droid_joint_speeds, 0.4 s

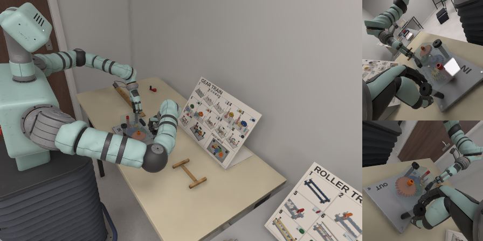R joints 64 52 -55 95 122 -77 -27, 482 -109 96, 0 -1 -100, -8 100 -1, 31, tips 13 17 104, 20 61 105, 6 61 105. L joints 71 56 -67 97 120 -64 -23, 484 103 95, 0 2 -100, -4 100 2, 30, tips 10 -18 104, 20 -60 105, 5 -60 105. Torso joints 237. Base. Camera 48 -869 807, 50 64 -59, 82 -57 7

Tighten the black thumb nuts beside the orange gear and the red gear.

[0.41, -0.54, -0.22, -0.91, 1.09, -1.60, -1.25, 0.69, 0.000, 0.010, 0.000, 0.000, -0.012, 0.000, 0.000, -0.007, 0.001, 0.08, 0.15, -0.25, 0.73, -2.01, 0.02, 3.43, 0.67, 0.003, -0.009, 0.000, -0.001, -0.003, 0.000, 0.000, 0.005, 0.000, 0.000, 0.000, 0.000, 0.000]
